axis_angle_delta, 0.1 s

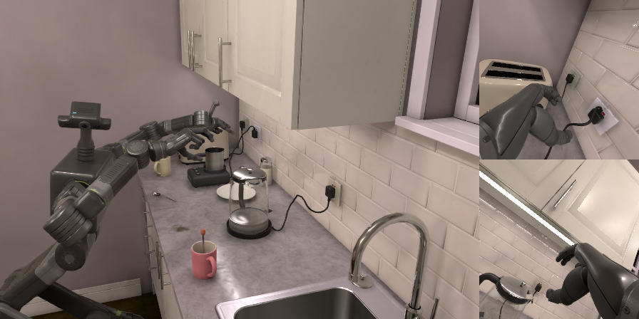R 502 -222 356, 82 26 -51, 48 16 86, 60, tips 15 9 124, 24 84 126, 6 84 125, -10 40 66, -22 39 60. L 614 511 213, 80 23 -56, 25 -97 -3, 62, tips 15 -8 124, 24 -86 125, 6 -85 126, -10 -40 65, -22 -39 60. Base. Camera 535 -1590 800, 6 94 -33, 100 -6 0

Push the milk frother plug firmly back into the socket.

right position: 0.0 0.0 0.0; rotation: -0.11 0.98 -0.18 0.1; gripper: 6.0; thumb: 0.0 0.0 0.0; index: 0.0 0.1 0.0; middle: 0.0 0.0 0.0; ring: 0.0 0.0 0.0; little: 0.0 0.0 0.0
left position: -1.6 -0.4 0.6; rotation: -0.36 0.93 -0.03 0.2; thumb: 0.0 0.0 0.0; index: 0.0 0.0 0.0; middle: 0.0 0.0 0.0; little: 0.0 0.0 0.0
base: 0.0 0.0 0.0
